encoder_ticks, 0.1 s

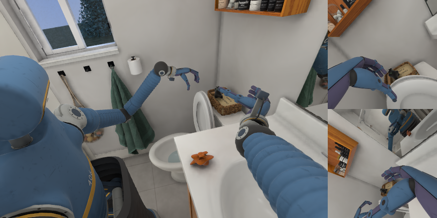R joints 143 45 -134 124 151 23 71, 689 -8 1146, 9 99 9, 96 -6 -29, 116, tips 15 -27 139, 23 111 142, 6 111 142, -11 111 137. L joints 37 45 1 121 41 -77 27, 740 431 958, 44 -14 -89, -90 -5 -44, 60, tips 15 -4 143, 23 -79 143, 6 -79 142, -10 -79 137. Torso joints 235. Camera 330 -376 1436, 19 79 -58, 94 -33 -14
3677,2554,524,3464,3762,2304,2855,116,15,-27,139,23,111,142,6,111,142,-11,111,137,2471,2560,2055,3420,2516,1169,2355,60,15,-4,143,23,-79,143,6,-79,142,-10,-79,137,235

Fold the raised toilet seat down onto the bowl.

3677,2555,524,3464,3762,2304,2855,116,15,-27,139,23,111,142,6,111,142,-11,111,137,2492,2561,1992,3389,2529,1191,2281,60,15,-3,143,23,-79,143,6,-79,142,-10,-79,137,235
